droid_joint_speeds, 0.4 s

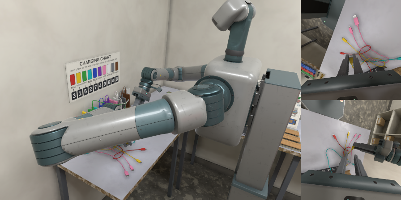R joints 67 33 -74 124 -104 71 -94, 480 17 189, 2 53 -85, -1 85 53, 26. L joints 76 49 -100 127 -104 53 32, 452 105 96, -1 -46 -89, 72 62 -32, 15. Torso joints 764. Base. Camera -48 805 733, 44 -80 -41, -86 -50 6

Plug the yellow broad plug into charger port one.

[-0.05, -0.04, -0.01, -0.11, -0.01, -0.06, -0.09, 0.80, -0.28, 0.09, 0.32, -0.43, 1.10, -0.41, -1.95, 1.00, 0.001, 0.000, 0.000, 0.000]
